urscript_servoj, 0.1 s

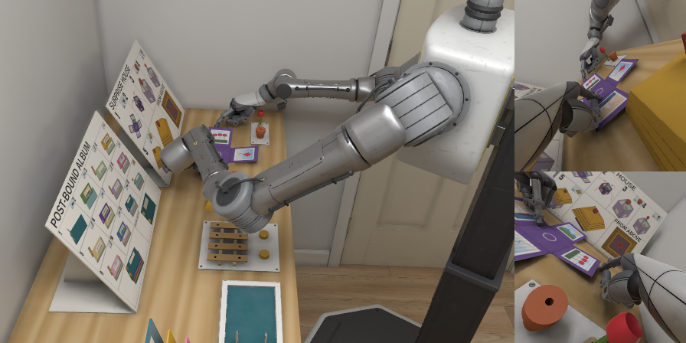R joints 27 29 -31 75 50 -35 -15, 729 -224 -2, 20 14 -97, 80 55 25, 0, tips 27 86 101, 31 119 131, 6 42 75, -11 41 63. L joints 39 25 -47 72 81 -43 -49, 675 51 -5, 8 -22 -97, -31 92 -23, 0, tips 27 -85 102, 32 -117 133, 5 -43 70, -11 -41 64. Torso joints 832. Base. Camera -61 1054 975, 38 -70 -61, -85 -52 6
servoj([0.4760, 0.5083, -0.5493, 1.3132, 0.8725, -0.6186, -0.2563]) # right
rq_move(255) # right
set_thumb([0.027, 0.086, 0.101]) # right
set_index([0.031, 0.119, 0.131]) # right
set_middle([0.006, 0.042, 0.075]) # right
set_ring([-0.011, 0.041, 0.063]) # right
servoj([0.6870, 0.4449, -0.8290, 1.2519, 1.4175, -0.7539, -0.8473]) # left
rq_move(255) # left
set_thumb([0.027, -0.085, 0.102]) # left
set_index([0.032, -0.117, 0.133]) # left
set_middle([0.005, -0.043, 0.070]) # left
set_ring([-0.011, -0.041, 0.064]) # left
set_torso([0.832])
set_base([0.000, 0.000, 0.0000])

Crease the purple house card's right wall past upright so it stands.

servoj([0.4656, 0.4977, -0.5473, 1.3298, 0.8392, -0.6261, -0.2323]) # right
set_thumb([0.027, 0.085, 0.102]) # right
set_middle([0.006, 0.042, 0.072]) # right
servoj([0.6899, 0.4373, -0.8343, 1.2359, 1.4125, -0.7527, -0.8494]) # left
set_index([0.031, -0.119, 0.130]) # left
set_middle([0.006, -0.043, 0.069]) # left
set_base([0.000, 0.000, -0.0003])
